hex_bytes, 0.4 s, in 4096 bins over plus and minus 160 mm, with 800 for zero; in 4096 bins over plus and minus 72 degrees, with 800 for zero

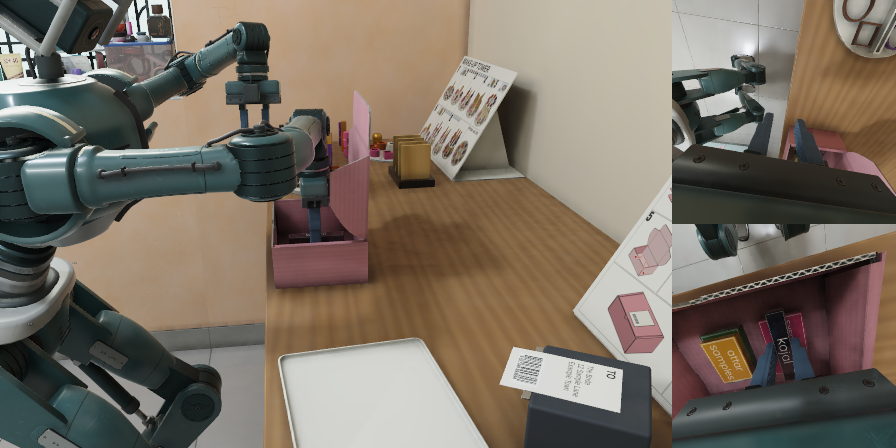R -51 432 1058, 1 100 0, -9 0 100, 21. L -179 291 1257, 0 98 -17, 100 0 1, 30. Base. Camera 1259, -1 36 93, 100 3 0

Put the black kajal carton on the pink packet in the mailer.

800800800800800800AE5800800800800800800B9B800800800
